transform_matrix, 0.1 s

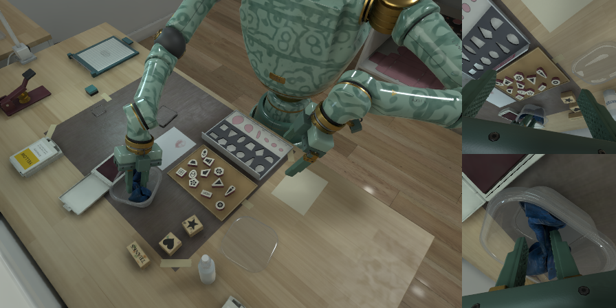R 703 -124 35, 44 8 -89, -82 43 -37, 28. L 467 196 177, 21 -36 -91, 86 50 0, 100. Base. Camera 920 318 753, -51 -33 -80, -56 83 2
right matrix: -0.360 -0.822 0.441 0.703 -0.898 0.434 0.077 -0.124 -0.254 -0.368 -0.894 0.035; gripper: 0.028
left matrix: -0.457 0.865 0.208 0.467 0.788 0.502 -0.357 0.196 -0.413 0.001 -0.911 0.177; gripper: 0.100
base: 0.000 0.000 0.000

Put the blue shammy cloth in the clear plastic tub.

right matrix: -0.361 -0.822 0.441 0.702 -0.897 0.435 0.077 -0.124 -0.255 -0.368 -0.894 0.062
